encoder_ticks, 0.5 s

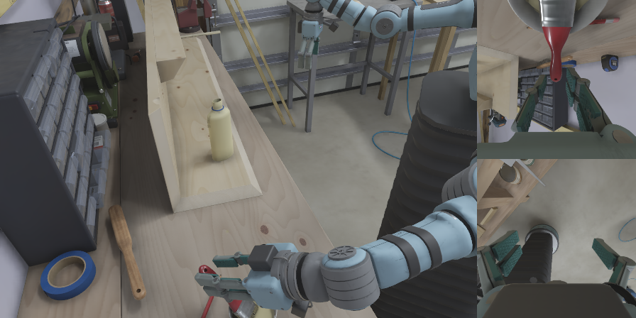R joints 70 0 45 0 -115 0, 553 -212 1127, 0 0 -100, 0 -100 0, 120. L joints 18 70 40 -62 51 112, 445 678 1129, 87 0 -48, -1 100 -1, 35. Torso joints 487. Camera 239 951 1635, 38 -69 -62, -90 -44 -6
2842,2048,2565,2048,737,2048,120,2247,2842,2500,1347,2623,3321,35,487

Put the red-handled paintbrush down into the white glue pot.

2842,2048,2563,2048,738,2048,120,2328,2857,2523,1243,2658,3411,47,487
